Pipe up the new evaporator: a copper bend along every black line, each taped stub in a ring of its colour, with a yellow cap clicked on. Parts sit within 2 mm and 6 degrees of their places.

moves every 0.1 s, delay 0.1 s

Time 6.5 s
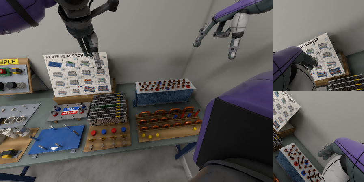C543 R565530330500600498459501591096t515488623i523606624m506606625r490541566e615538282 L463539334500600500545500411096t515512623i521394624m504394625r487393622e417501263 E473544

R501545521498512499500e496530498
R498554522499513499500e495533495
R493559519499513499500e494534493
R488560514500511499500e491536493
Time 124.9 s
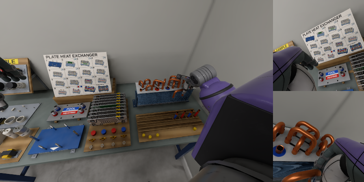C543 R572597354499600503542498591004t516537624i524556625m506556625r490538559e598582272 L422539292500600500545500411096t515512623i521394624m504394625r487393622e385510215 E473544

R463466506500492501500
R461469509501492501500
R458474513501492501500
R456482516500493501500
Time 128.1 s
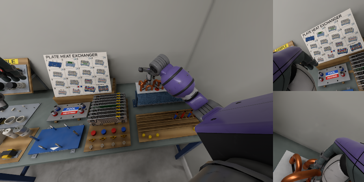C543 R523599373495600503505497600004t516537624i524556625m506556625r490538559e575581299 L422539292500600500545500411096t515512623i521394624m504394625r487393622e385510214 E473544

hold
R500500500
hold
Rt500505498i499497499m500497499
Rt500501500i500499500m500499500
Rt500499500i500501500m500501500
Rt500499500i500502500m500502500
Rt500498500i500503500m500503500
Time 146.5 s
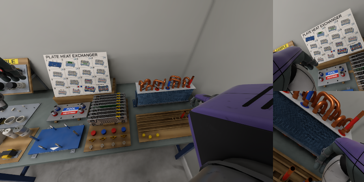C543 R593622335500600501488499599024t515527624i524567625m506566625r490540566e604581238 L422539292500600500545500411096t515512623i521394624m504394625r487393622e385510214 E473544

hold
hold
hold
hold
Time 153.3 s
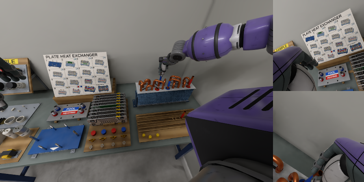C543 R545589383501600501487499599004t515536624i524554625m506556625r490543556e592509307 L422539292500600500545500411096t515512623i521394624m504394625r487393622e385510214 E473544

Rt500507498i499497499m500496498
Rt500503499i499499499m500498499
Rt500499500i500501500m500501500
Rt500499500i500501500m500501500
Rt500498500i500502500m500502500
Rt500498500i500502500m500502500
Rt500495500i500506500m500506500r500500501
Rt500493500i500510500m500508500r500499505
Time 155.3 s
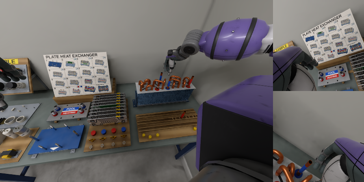C543 R552577370500600501489499599024t515527624i524566625m506566625r490540566e608518293 L422539292500600500545500411096t515512623i521394624m504394625r487393622e385510215 E473544

R511504473499499499500e516583478
R516511468e507594470
R525519463e502581460
R529528464e500560454
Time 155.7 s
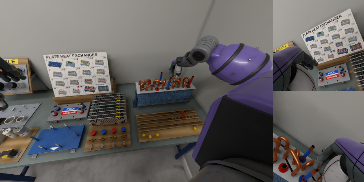C544 R559582357500600501487499599024t515527624i524566625m506566625r490540566e612554280 L422539292500600500545500411096t515512623i521394624m504394625r487393622e385510214 E473544

R528534468e499544452
R527540471499501500500e498535449
R525541475
R525543475
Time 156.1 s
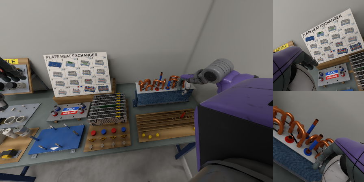C543 R570598344500600500488500599024t515527624i524566625m506566625r490540566e611571258 L422539292500600500545500411096t515512623i521394624m504394625r487393622e385510214 E473544

R524543476
R522543479
R517540483
R510534490
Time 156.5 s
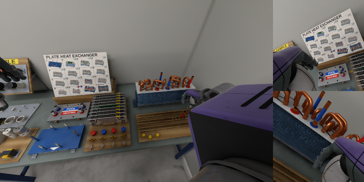C543 R579616335500600500488500599024t515527624i524566625m506566625r490540566e608577241 L422539292500600500545500411096t515512623i521394624m504394625r487393622e385510215 E473544

R504525496
R501512499
hold
R500500500
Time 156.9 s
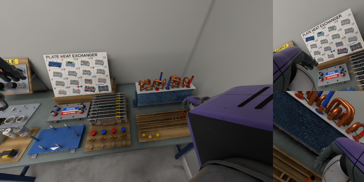C543 R581623334500600500488500599024t515527624i524566625m506566625r490540566e606578239 L422539292500600500545500411096t515512623i521394624m504394625r487393622e385510214 E473544

hold
R500503500t500503500i499497500m500498500
R500514501t500505500i499495500m500495500
R501524501500499501500
R501521501t500504500i500495500m500495500
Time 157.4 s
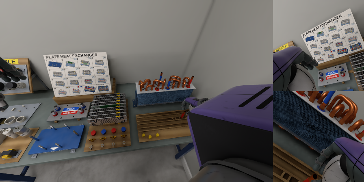C543 R581628334500600500488500599016t515531624i523562625m506562625r490540566e605579238 L422539292500600500545500411096t515512623i521394624m504394625r487393622e385510215 E473544

R500512500500500500500t500504500i500495500m500495500
R499504500t500504500i500495500m500495500
Rt500504500i500495500m500495500
R500500500t500504500i500495500m500495500
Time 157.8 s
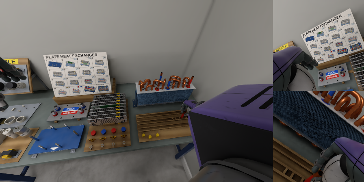C543 R581631334500600500488500599007t515535625i524557626m506557626r490540566e604580238 L422539292500600500545500411096t515512623i521394624m504394625r487393622e385510215 E473544

Rt500501499i500499499m500499499
Rt500507497i499498498m500498498r500500499
Rt501513496i499496498m500496497r500500497
R500498500t501515495i499494498m500494497
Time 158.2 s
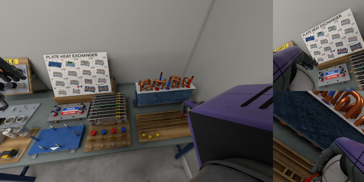C543 R581631334500600500488500599005t515536624i524556625m506556625r490540565e604580238 L422539292500600500545500411096t515512623i521394624m504394625r487393622e385510214 E473544

R498487502500499500500t501513496i499493498r500500497
R494474504500496500500m499493497r500500497
R486465509500490500500
R479461514500484500500r500500497
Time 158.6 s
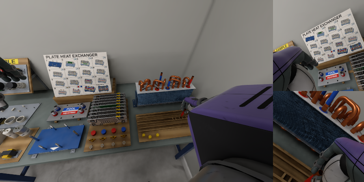C543 R578622336500600500480500598003t515537624i524555625m506556625r490540561e608577242 L422539292500600500545500411096t515512623i521394624m504394625r487393622e385510215 E473544

R476463516500481500500t501510496i499495498m500494497
R475466516500480501500t501508498i499497499m501495498r500501497
R475468515500481501500
R477470514500481500500t501509497i498496498m500494497r500501498
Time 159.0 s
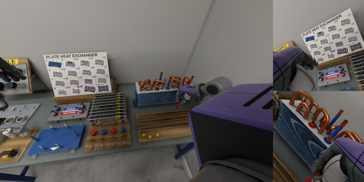C543 R567607343500600500454500589004t516537624i524555625m506557625r490541558e613568256 L422539292500600500545500411096t515512623i521394624m504394625r487393622e385510214 E473544

R477469515500480500500r500501499
R477471515500481501500t501511496i499495498
R476471516500481501500r500501499
R475472517501481501500
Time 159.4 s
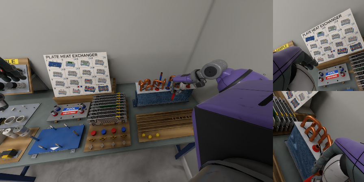C543 R557593349500600500430500571003t516537624i524555625m506556625r490542556e615557272 L422539292500600500545500411096t515512623i521394624m504394625r487393622e385510215 E473544

R473473519501481501500m500493497
R472476520500481501500t501512496i498494498
R476484521500484501500e489418538
R481492523500488500500e479417535 Le500501500
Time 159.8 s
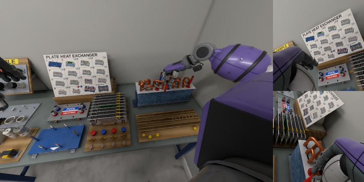C544 R545584358499600500413499549003t516537624i524555625m507557625r490543556e612531289 L422539292500600500545500411096t515512623i521394624m504394625r487393622e385510214 E473544

R481497524500490500500
R481506519500493501500
R487509514501496501500
R495507506
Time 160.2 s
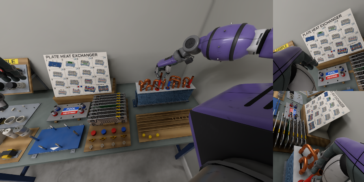C544 R538585366499600500408499539003t516537624i524555625m507557625r490543556e601514301 L422539292500600500545500411096t515512623i521394624m504394625r487393622e385510214 E473544

R499502501
hold
hold
R500501499
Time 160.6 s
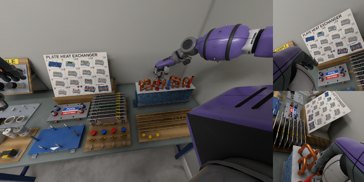C543 R538585367499600500408499539003t516537624i524555625m507557625r490543556e601515301 L422539292500600500545500411096t515512623i521394624m504394625r487393622e385510215 E473544

R500502498502501501500
R500503498503501501500
R500504498
R500504500501500500500
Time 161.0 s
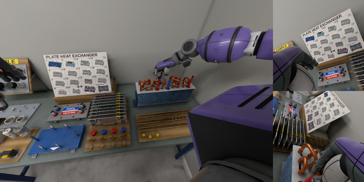C543 R538586366498600503408497539003t516537624i524555625m507557625r490543556e602516300 L422539292500600500545500411096t515512623i521394624m504394625r487393622e385510215 E473544

R500505500
R500505500
R500505500
R500504500
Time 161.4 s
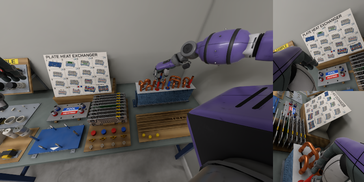C543 R538589366498600504408497539003t516537624i524555625m506557625r490543556e602516301 L422539292500600500545500411096t515512623i521394624m504394625r487393622e385510215 E473544

R500504500
Rm499492496
R500501500
hold
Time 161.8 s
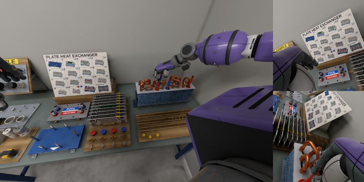C543 R538590366498600504408497539003t516537624i524555625m506556625r490543556e602517301 L422539292500600500545500411096t515512623i521394624m504394625r487393622e385510215 E473544

hold
Rt501511496i499495498
Rt500505498i499497499m500497498
Rt500499500i500501500m500501500
hold
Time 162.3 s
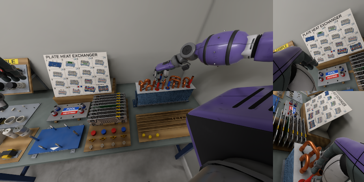C543 R538590366498600504408497539004t516536624i524555625m506557625r490543556e602517301 L422539292500600500545500411096t515512623i521394624m504394625r487393622e385510215 E473544

Rt500499500i500502500m500502500
Rt500498500i500502500m500502500
Rt500497500i500503500m500503500
Rt500491500i500510500m500509500r500499504
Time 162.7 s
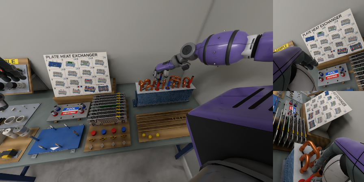C543 R538590366498600504408497539010t516534624i524558625m506559625r490543556e602517301 L422539292500600500545500411096t515512623i521394624m504394625r487393622e385510215 E473544

Rt500491500i500511500m500509500r500498506
Ri500508500r500498508
hold
Rr500500504
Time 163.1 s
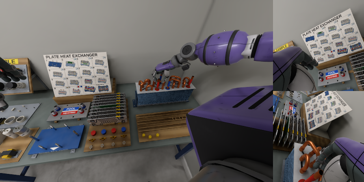C543 R538590366498600504408497539028t515526624i524568625m506568625r490540564e602517301 L422539292500600500545500411096t515512623i521394624m504394625r487393622e385510215 E473544

Rm501501500
hold
hold
R498502493
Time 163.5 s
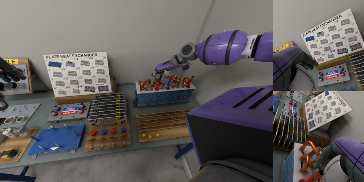C543 R538590366498600504408497539029t515525624i524569625m507569625r490540566e602517301 L422539292500600500545500411096t515512623i521394624m504394625r487393622e385510215 E473544

R496504483500502500500
R494510473500507499500
R492519466500512499500e507491489 Le500500500
R491523465499514500500e498477495
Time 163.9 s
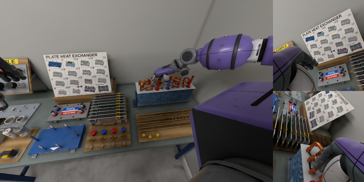C543 R535595355500600504412498548029t515525624i524569625m507569625r490541566e605515297 L422539292500600500545500411096t515512623i521394624m504394625r487393622e385510215 E473544

R493519471499513501500e496481499
R494517475499511500500e508508494
R494515478499511500500
R495518475499513500500e522557481
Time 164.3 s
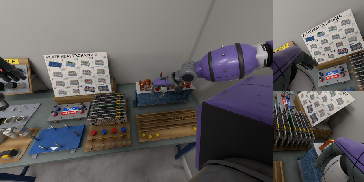C543 R532603344500600502422498563029t515525624i524569625m507569625r490541566e608519294 L422540292500600500545500411096t515512623i521394624m504394625r487393622e385511215 E473544

R494520471500516500500e520574473
R492524467500518500500e512581469
R492524466500519500500e501573470
R491524465499519500500
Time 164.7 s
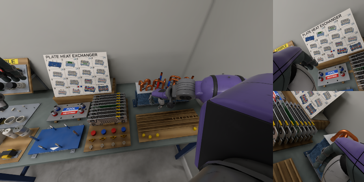C543 R529612330500600502441498581029t515525624i524569625m507569625r490541566e613550282 L422539292500600500545500411096t515512623i521394624m504394625r487393622e385510215 E473544

R492526464499520499500
R491526464500519499500
R491528461499520500500
R492530463499519500500
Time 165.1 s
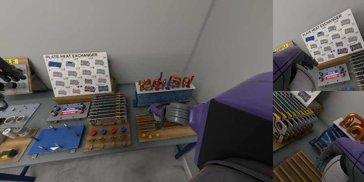C543 R525624313500600500468500595029t515525624i524569625m507569625r490541566e606575267 L422539292500600500545500411096t515512623i521394624m504394625r487393622e385510215 E473544

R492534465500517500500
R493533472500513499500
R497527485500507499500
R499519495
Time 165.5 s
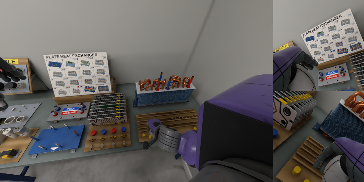C543 R523637302500600500487500599029t515525624i524569625m507569625r490541566e598588252 L422539292500600500545500411096t515512623i521394624m504394625r487393622e385510215 E473544

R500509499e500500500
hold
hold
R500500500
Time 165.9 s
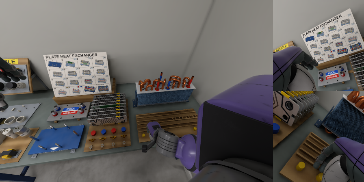C543 R523639301500600500487500599029t515525624i524569625m507569625r490541566e598588252 L422539292500600500545500411096t515512623i521394624m504394625r487393622e385510215 E473544

R501500502500498500500
R504500505500494500500
R505500505500489500500
R503500503499484500500
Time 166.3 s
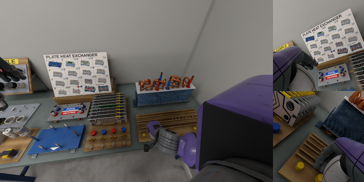C543 R524639303500600500478500598029t515525624i524569625m507569625r490541566e601584255 L422539292500600500545500411096t515512623i521394624m504394625r487393622e385510215 E473544

R501500502499482501500
R501500501500482501500
R501500501500482500500
R501500501500481500500
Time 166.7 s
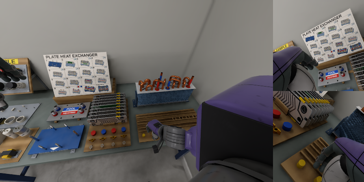C543 R524639303500600500453500588029t515525624i524569625m507569625r490541566e608575263 L422539292500600500545500411096t515512623i521394624m504394625r487393622e385510215 E473544

R501500501500481500500
R501500501500482501500
R500500501500482501500
R500500501500481500500
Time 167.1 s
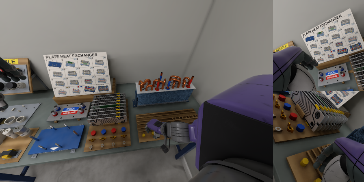C543 R525639304500600500430500572029t515525624i524569625m507569625r490541566e611565271 L422539292500600500545500411096t515512623i521394624m504394625r487393622e385510215 E473544

R501500501500481500500
R501500501500482500500
R501500501500482500500
R501500501499482500500
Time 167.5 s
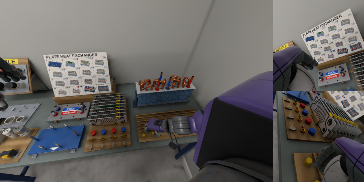C543 R525639304500600500413500549029t515525624i524569625m507569625r490541566e612557279 L422539292500600500545500411096t515512623i521394624m504394625r487393622e385510215 E473544

R501500501499481501500
R501500501500482501500
R501500501500482500500
R500500501500481500500
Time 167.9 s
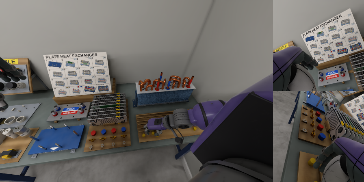C543 R525639305500600500403500523029t515525624i524569625m507569625r490541566e610552286 L422539292500600500545500411096t515512623i521394624m504394625r487393622e385510215 E473544

R500500501500481500500
R501500500500481500500
R501500500500482500500
R501500500500482500500
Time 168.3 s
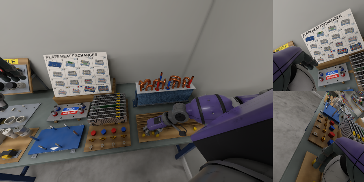C543 R526639305500600500400500496029t515525624i524569625m507569625r490541566e608551289 L422539292500600500545500411096t515512623i521394624m504394625r487393622e385510215 E473544

R500500500499481500500
R500500501499481500500
R502500503500483500500
R504500505500487500500
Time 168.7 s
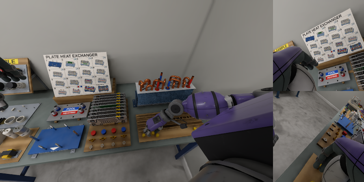C543 R526639306500600499405500469029t515525624i524569625m507569625r490541566e606554291 L422539292500600500545500411096t515512623i521394624m504394625r487393622e385510215 E473544

R504500504500492500500
hold
hold
hold
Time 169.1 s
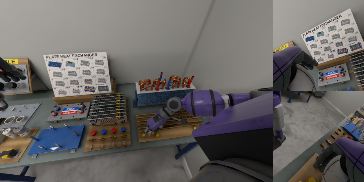C543 R527639307500600499407500463029t515525624i524569625m507569625r490541566e606554292 L422539292500600500545500411096t515512623i521394624m504394625r487393622e385510215 E473544

hold
Re501506495
Re502512489
Re502515487
Re502517485
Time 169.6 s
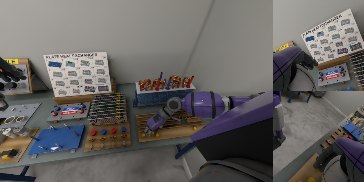C543 R527639307500600499407499463029t515525624i524569625m507569625r490541566e606559288 L422539292500600500545500411096t515512623i521394624m504394625r487393622e385510215 E473544

R500500500e500520484
Re499521482
Re497523481
Re495526478
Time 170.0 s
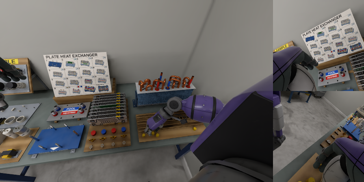C543 R527639307500600499407499463029t515525624i524569625m507569625r490541566e606568280 L422539292500600500545500411096t515512623i521394624m504394625r487393622e385510215 E473544

Re492528477
Re488530475
Re484531475
Re481531475
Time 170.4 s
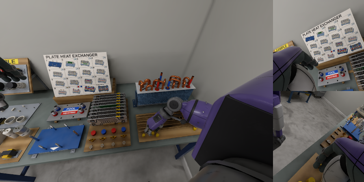C543 R527639307499600499407499463029t515525624i524569625m507569625r490541566e601581270 L422539292500600500545500411096t515512623i521394624m504394625r487393622e385510215 E473544

R500501500e480528478
Re486517487
hold
hold
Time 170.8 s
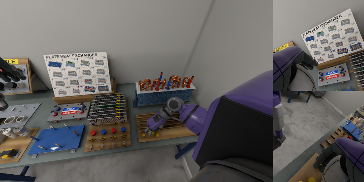C543 R527639307500600500407499463029t515525624i524569625m507569625r490541566e595588264 L422539292500600500545500411096t515512623i521394624m504394625r487393622e385510215 E473544

hold
hold
R502511501501500500500t500503500i500496500m500496500
R504521502m500495500
R503518502501500500500t500503500i500495500m500495500
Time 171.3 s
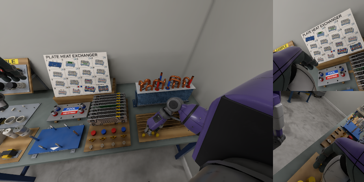C543 R528643307500600500407500463025t515527624i524567625m507567625r490541566e594589263 L422539292500600500545500411096t515512623i521394624m504394625r487393622e385510215 E473544

Rt499503500i500495500m500495500
R500501500i500495500m500495500
Rt500503500i500495500m500495500
Rt500503500i500495500m500495500
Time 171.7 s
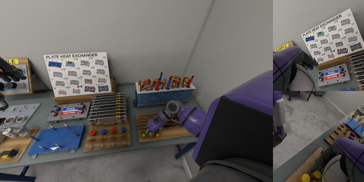C543 R528646308500600501407500463016t515530624i524561625m507561625r490541566e594589263 L422539292500600500545500411096t515512623i521394624m504394625r487393622e385510215 E473544

Rt500503500i500495500m500495500
Rt500499500i500495500m500495500
Rt500502499i499499499m499499499
R500498501t501508498i499498499m499498498r500500499
